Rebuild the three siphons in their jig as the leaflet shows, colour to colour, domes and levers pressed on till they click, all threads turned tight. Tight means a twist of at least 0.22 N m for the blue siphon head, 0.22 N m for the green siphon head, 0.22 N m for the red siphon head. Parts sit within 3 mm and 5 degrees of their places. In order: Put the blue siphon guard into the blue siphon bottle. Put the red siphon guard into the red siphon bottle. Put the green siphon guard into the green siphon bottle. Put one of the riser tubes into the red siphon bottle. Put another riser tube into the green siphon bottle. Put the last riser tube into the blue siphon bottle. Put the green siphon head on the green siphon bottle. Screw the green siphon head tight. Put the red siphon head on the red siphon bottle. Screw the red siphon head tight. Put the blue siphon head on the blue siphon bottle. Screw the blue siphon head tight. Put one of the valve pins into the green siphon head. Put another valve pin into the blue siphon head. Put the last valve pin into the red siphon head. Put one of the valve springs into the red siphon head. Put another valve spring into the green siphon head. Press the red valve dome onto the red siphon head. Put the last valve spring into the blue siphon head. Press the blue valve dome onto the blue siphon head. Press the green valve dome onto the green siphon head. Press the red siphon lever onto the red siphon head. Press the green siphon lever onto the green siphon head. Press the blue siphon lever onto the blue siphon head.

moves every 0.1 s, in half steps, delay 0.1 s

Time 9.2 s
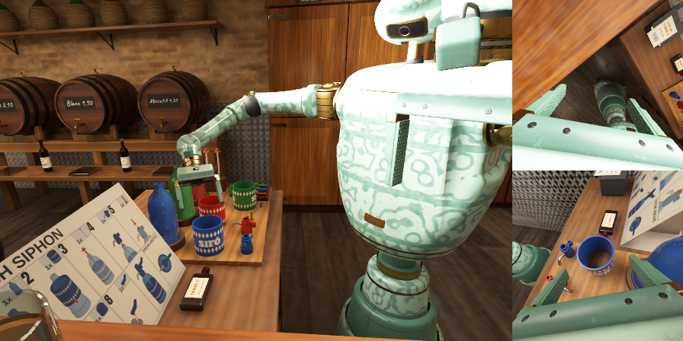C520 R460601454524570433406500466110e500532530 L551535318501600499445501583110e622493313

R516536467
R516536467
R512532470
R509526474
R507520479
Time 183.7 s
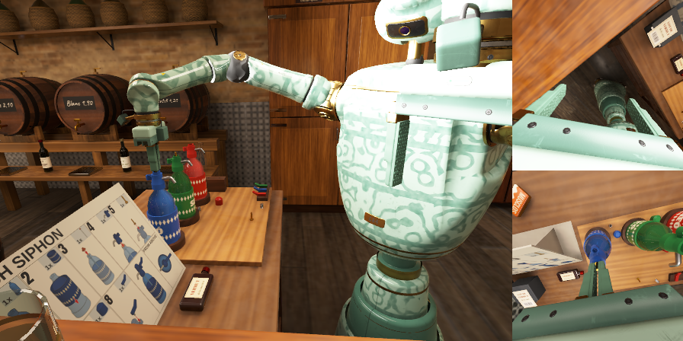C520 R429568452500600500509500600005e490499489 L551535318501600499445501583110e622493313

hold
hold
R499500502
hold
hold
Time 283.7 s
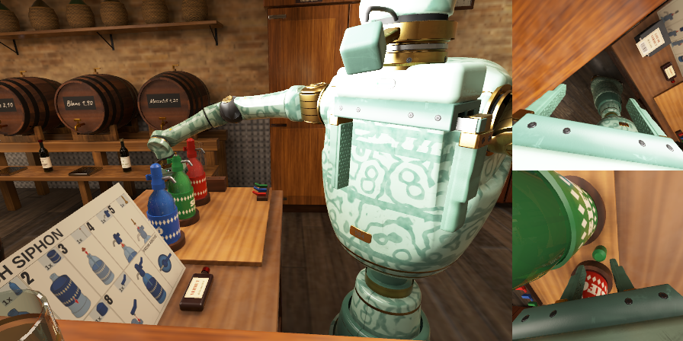C520 R427615513521598506402520503044e483534509 L535535318501600499444501583110e604489298

R502536501
R502542501
R502538501
R504534501
R501528503
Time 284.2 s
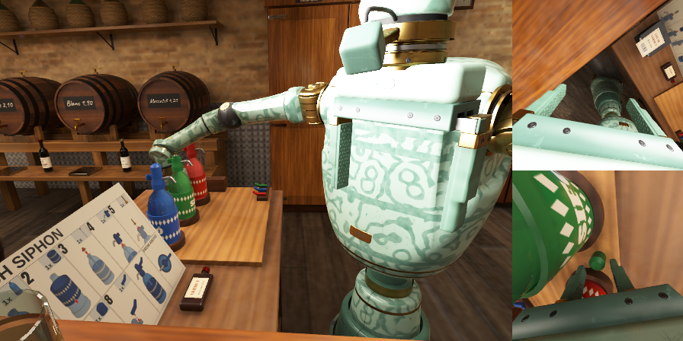C520 R427624513521598506402521504044e481538506 L535535318501600499444501583110e604489298

R490516499496504505500
R478504497492508510500
R474498495492510512500
R478498497492508512500
R486498497
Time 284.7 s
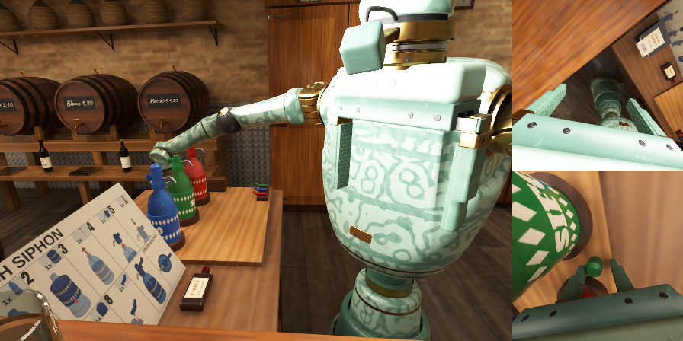C520 R423627513515599500401515509044e480542503 L535535318501600499444501583110e604489298

hold
hold
hold
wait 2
R506502500
R513502498
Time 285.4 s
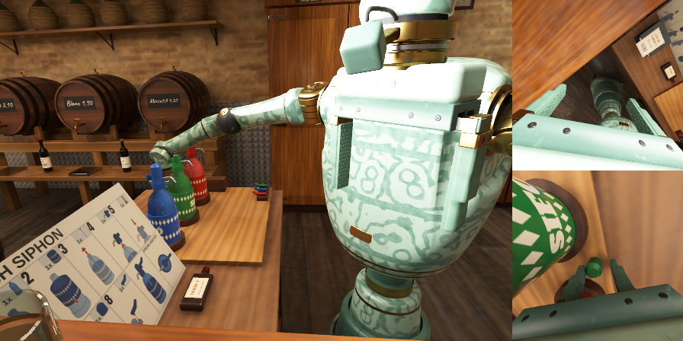C520 R422627512513599499401513509044e480542502 L535535318501600499444501583110e604489298

hold
hold
hold
R501500498500500500460
R502500501500500500460
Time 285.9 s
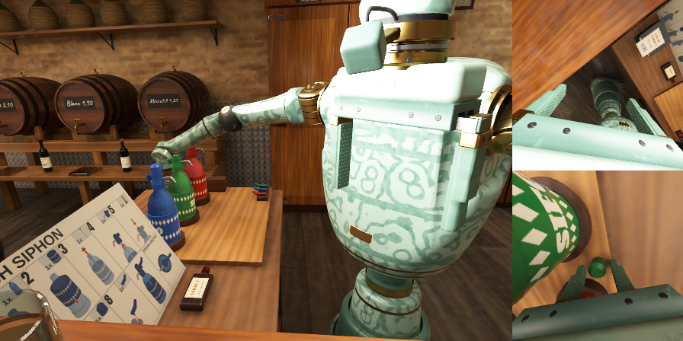C520 R424627512513599499401513509044e481541505 L535535318501600499444501583110e604489298

R502498501500500500460
R502498501500500500490
R500500500500500500490
R500500500500500500490
hold
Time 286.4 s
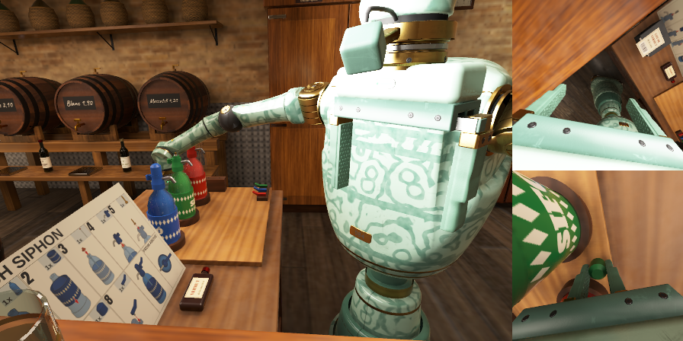C520 R424628512513599499401513509029e482541505 L535535318501600499444501583110e604489298

hold
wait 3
R497476501
R496450501
R494418500
R489396500
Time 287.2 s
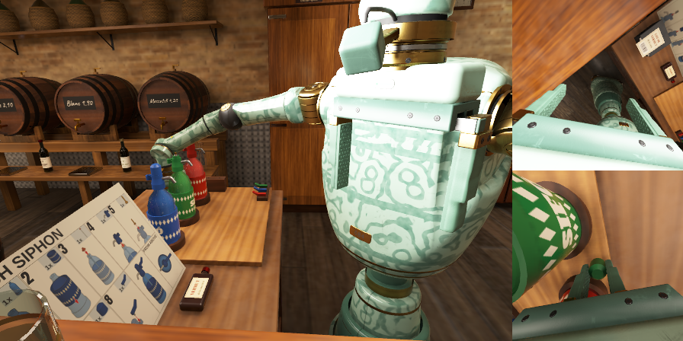C520 R423623512513599499401513509029e482538507 L535535318501600499444501583110e604489298

R487382502
R487380500
R494380494500496500500
R501384485502492501500e511454517
R511390474501486503500
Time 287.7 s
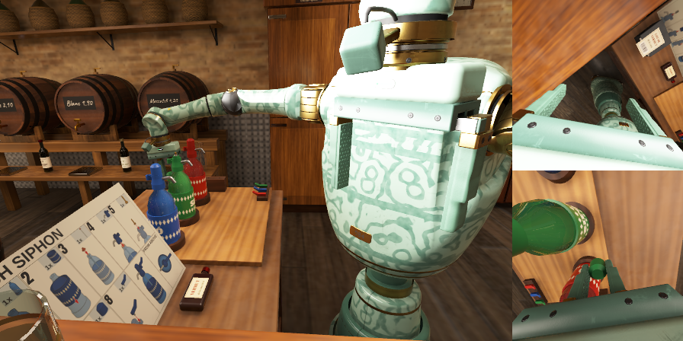C520 R420593512512599499401512508029e485526513 L535535318501600499444501583110e604489298

R524396462499478504500
R535404449498470506500
R544410439499464508500
R545418437499464508500
R544432441497468508500
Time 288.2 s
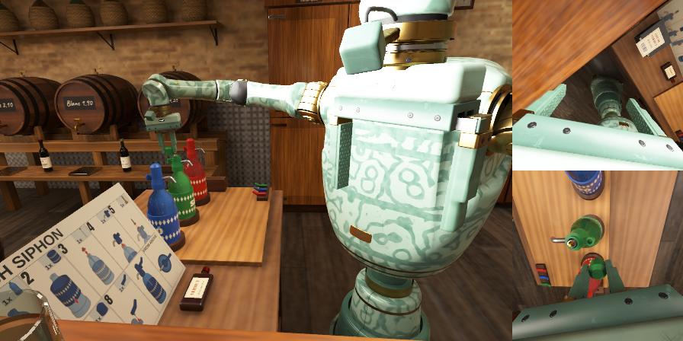C520 R426567501505600501401506486029e492520521 L535535318501600499444501583110e604489298

R533460454499476504500
R523488470499482502500
R512510483
R506520494
R503514499
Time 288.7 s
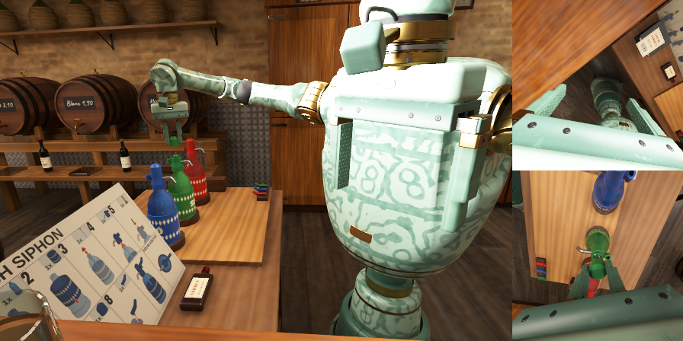C520 R434559491501600501405501467029e495521524 L535535318501600499444501583110e604489298

R501504498499498502500
hold
R502498501500500500500
hold
hold
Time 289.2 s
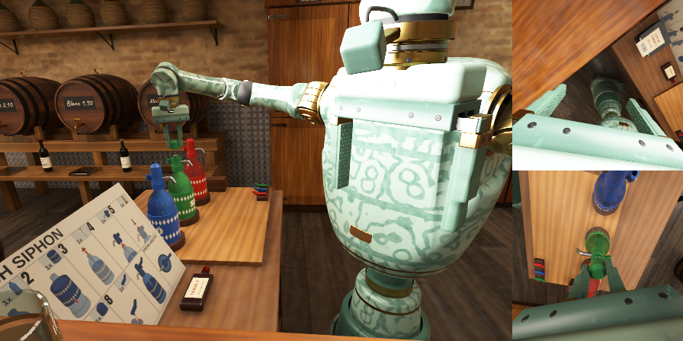C520 R434561490500600501406501467029e495522524 L535535318501600499444501583110e604489298

hold
R499510502
R501520503
R501522503
R502518501
R502518501
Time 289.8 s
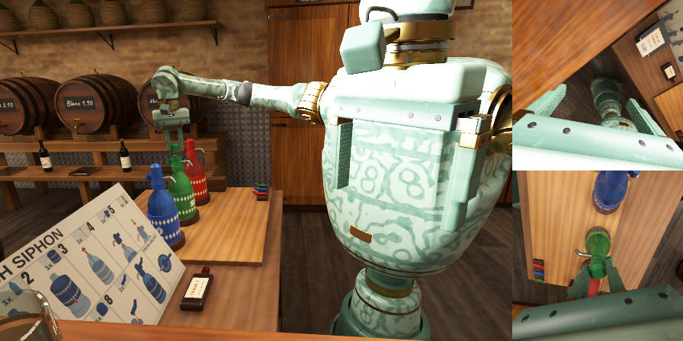C520 R434564491501600501406501467029e496523525 L535535318501600499444501583110e604489298

R500518500
R500516500
R500516500
R502518501
R502520501
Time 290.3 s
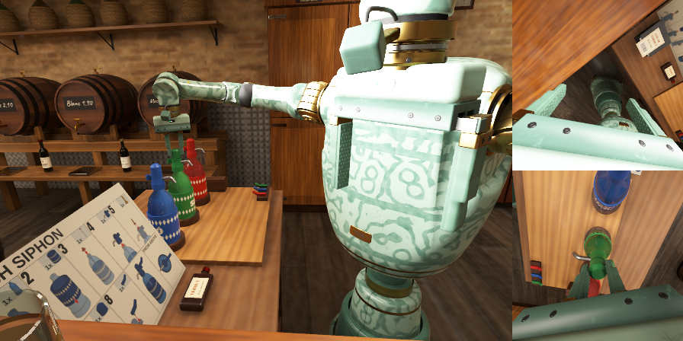C520 R434569491501600501406501467029e496524525 L535535318501600499444501583110e604489298

R502526501
R501530503
R501530503
R501524503
R501510503
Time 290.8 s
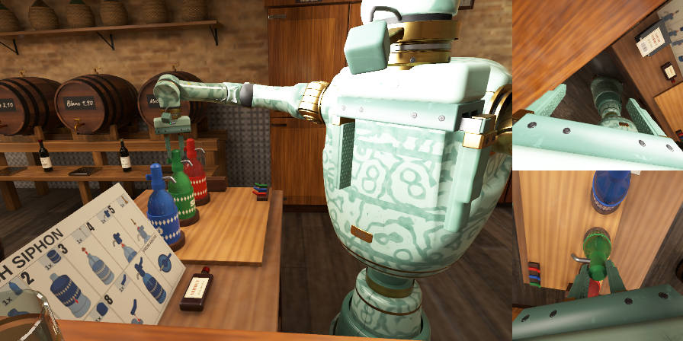C520 R434570491499600501406500467029e496524525 L536535317500600499444501583110e604489298

R501498503
R501494503
R501492503
hold
hold
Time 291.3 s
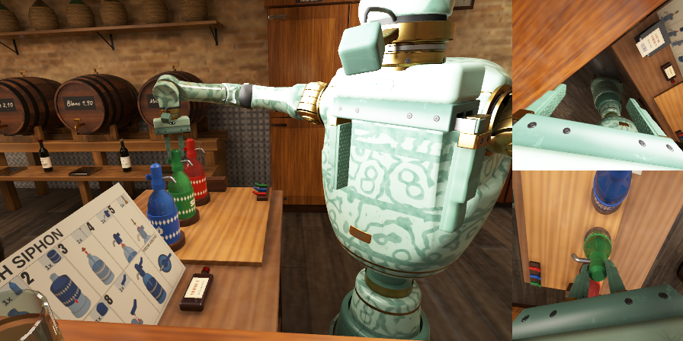C520 R434570491501600500406501467028e497524525 L535535318501600499444501583110e604489298

hold
R503498499
R503504499
hold
R502504501500500500516
hold
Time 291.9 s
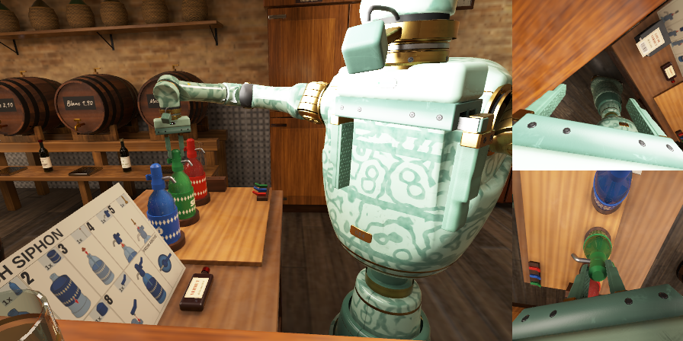C520 R434570491500600501406500467028e497524525 L536535318501600499444501583110e604489298

hold
hold
hold
hold
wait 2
R500476500
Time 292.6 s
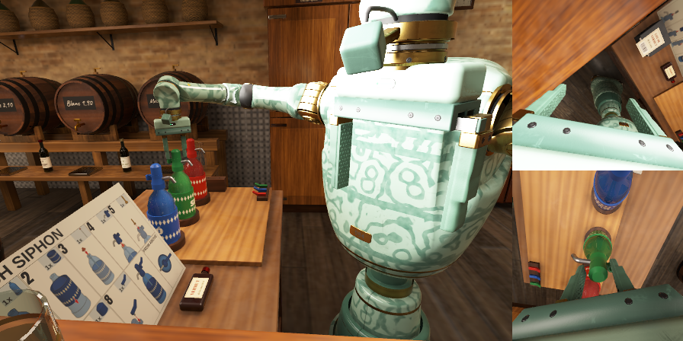C520 R434571491500600501406500467044e497524525 L535535318501600499444501583110e604489298

R502450501
R504422501
R508408503501504498500
R516420508501514498500
R528448516503524499497
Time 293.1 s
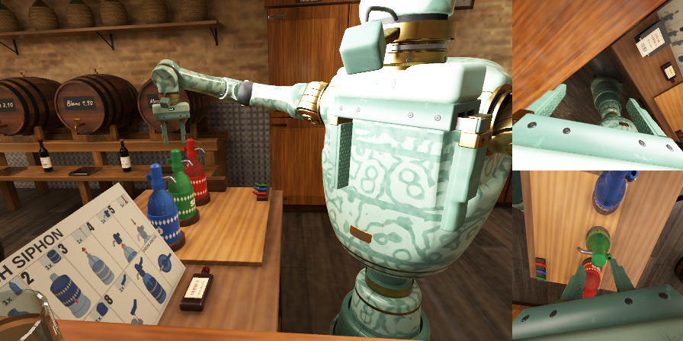C520 R434556491500600501405500468044e495521524 L535535318501600499444501583110e604489298

R545488528504536499500
R561526536505548498496
R574556543505560498500
R581574547505566498500
R584584551505568498500e584556544
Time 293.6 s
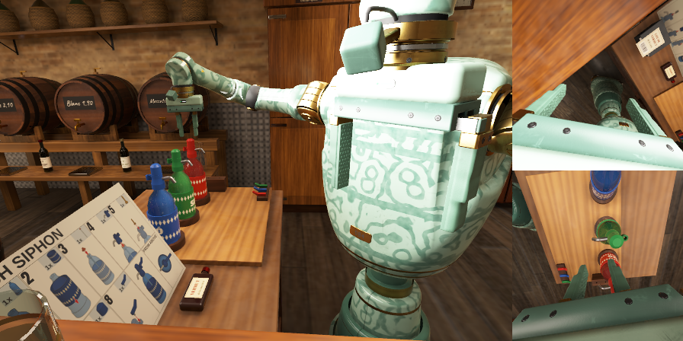C520 R447555499501600504400501504037e504528531 L535535318501600499444501583110e604489298

R587586549506568496500e590540540
R587584549506568496500e596528535
R587582549506568496500e600520530
R585582549506568496500e600512524
R585582547504566495497e597510515
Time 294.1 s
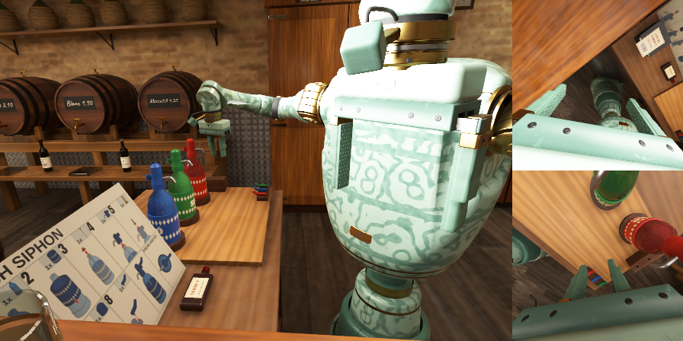C520 R469578511507600506421501561037e528539541 L535535318501600499444501583110e604489298

R585582547504566495500e594504510
R585582547502568494500e589492506
R583580546502568494500e584488502
R578574542503564497497e577482497
R570566537503556497500e561484496
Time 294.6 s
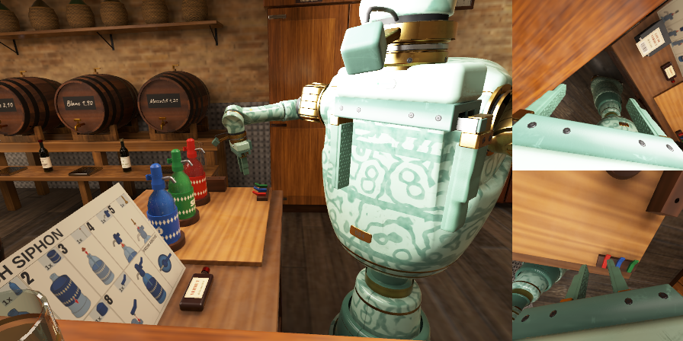C520 R492599524514599503471501596034e553539543 L535535318501600499444501583110e604489298

R557554531501546496500e542486496
R540540525501532496500e524486498
R526526516501520498500e515486499
R514512507500510500500
R506504502500504500500
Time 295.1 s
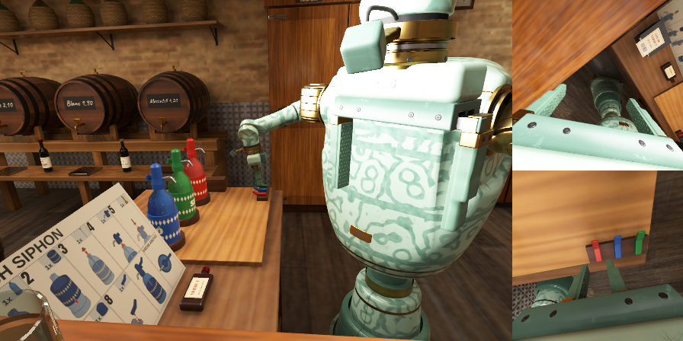C520 R505612531518598499508500600031e563535542 L535535318501600499444501583110e604489298

hold
hold
hold
R502514501e491498501
R503532499e486494504
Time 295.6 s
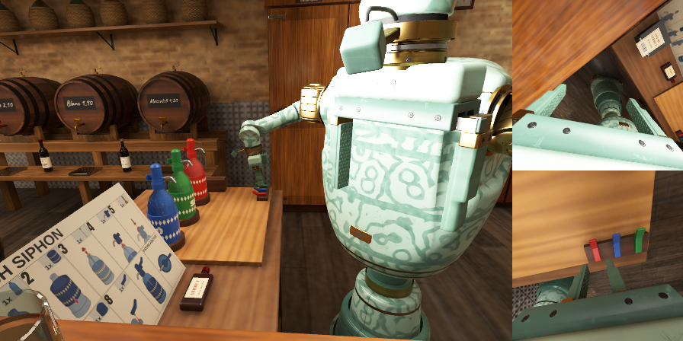C520 R506613531518598498510500599031e564535542 L535535318501600499444501583110e604489298

R505540498e482490504
R504540499e486494504
R506534500e487500502
R504524499e493498502
R504514499e496500501
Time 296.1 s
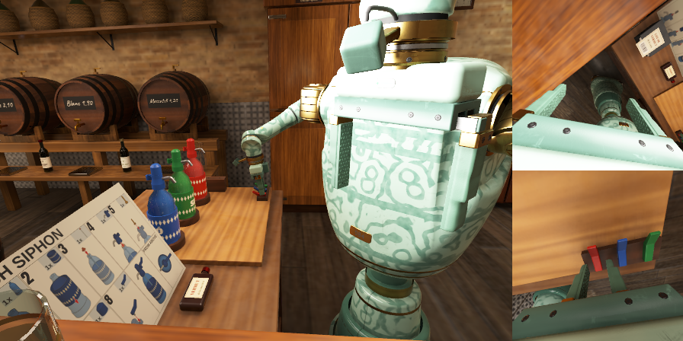C520 R507623531518598498510500600031e560534543 L535535318501600499444501583110e604489298

hold
hold
R500498500500500500469
hold
hold
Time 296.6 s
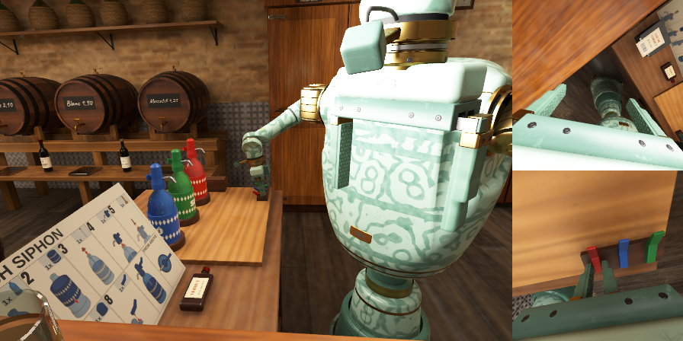C520 R508624531518598498510500599013e559534543 L535535318501600499444501583110e604489298

hold
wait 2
R500482500e495478502
R500460500e497458503
R500432500
R494410498
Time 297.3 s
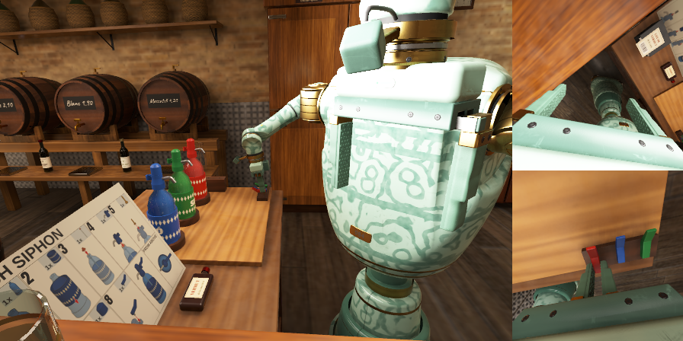C520 R507619531518598498510500600013e559529543 L535535318501600499444501583110e604488298

R472400496
R444402495500502500500e474466502
R420412493e444480504
R403418492e423484503
R396420489501502498500e413482499
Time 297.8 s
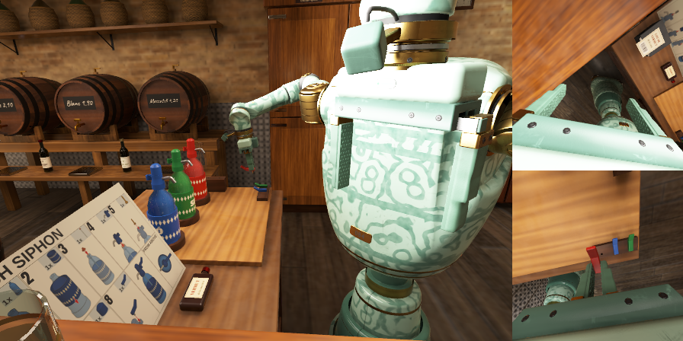C520 R494594530517598498511500599013e555518544 L535535318501600499444501583110e604489298

R396420489500504500500e409486494
R396420489e407490489
R395420491500502500500
R395420491500502500500
R398422490500504500500
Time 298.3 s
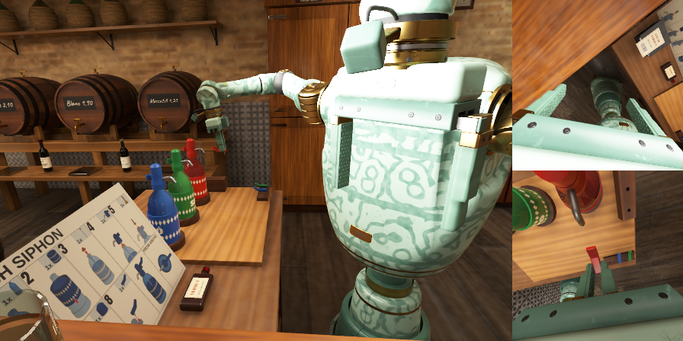C520 R467573527518598498513500599013e531514542 L535535318501600499444501583110e604488298

R408430491
R419438491
R431448493
R455468495
R475484498500502500500
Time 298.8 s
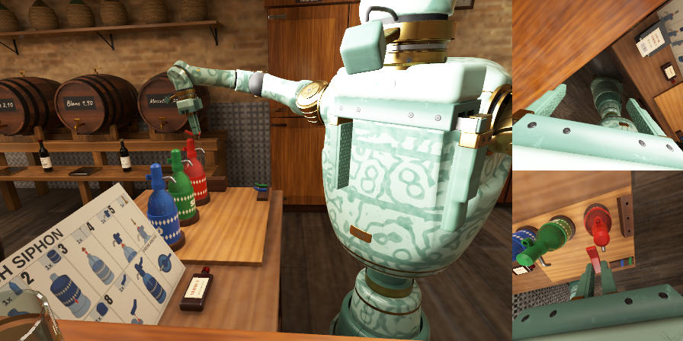C520 R445557525518598498514500599013e508514532 L535535318501600499444501583110e604489298

R483488500
R484488499
R484492499
R485492501
R487490502501502503500
